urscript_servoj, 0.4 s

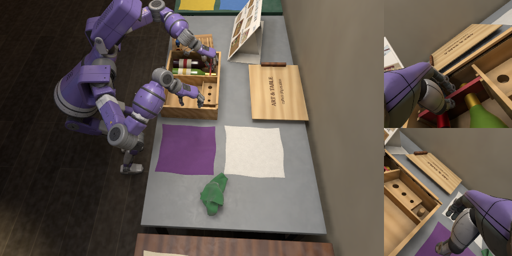R joints 118 74 -53 120 78 -91 42, 489 -300 184, 0 0 -100, 100 0 0, 59, tips 15 9 124, 21 84 125, 4 84 125, -12 85 122. L joints 129 31 -92 99 54 -67 66, 632 32 77, 13 -3 -99, -97 18 -14, 1, tips 16 -39 124, 30 -54 125, 6 -55 125, -11 -43 55. Torso joints 289. Base. Camera 452 -1133 1202, 2 56 -83, 99 -10 -4
servoj([2.0616, 1.2994, -0.9224, 2.1017, 1.3567, -1.5811, 0.7366]) # right
rq_move(97) # right
set_thumb([0.015, 0.009, 0.124]) # right
set_index([0.021, 0.084, 0.125]) # right
set_middle([0.004, 0.084, 0.125]) # right
set_ring([-0.012, 0.085, 0.122]) # right
servoj([2.2543, 0.5376, -1.6059, 1.7235, 0.9344, -1.1695, 1.1517]) # left
rq_move(252) # left
set_thumb([0.016, -0.039, 0.124]) # left
set_index([0.030, -0.054, 0.125]) # left
set_middle([0.006, -0.055, 0.125]) # left
set_ring([-0.011, -0.043, 0.055]) # left
set_torso([0.289])
set_base([0.000, 0.000, 0.0000])

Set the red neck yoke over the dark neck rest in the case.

rq_move(96) # right
set_index([0.021, 0.083, 0.125]) # right
set_ring([-0.012, 0.084, 0.122]) # right
servoj([2.2581, 0.5372, -1.6009, 1.7200, 0.9465, -1.1710, 1.1407]) # left
rq_move(255) # left
set_thumb([0.022, -0.076, 0.103]) # left
set_index([0.019, -0.036, 0.116]) # left
set_middle([0.005, -0.038, 0.115]) # left
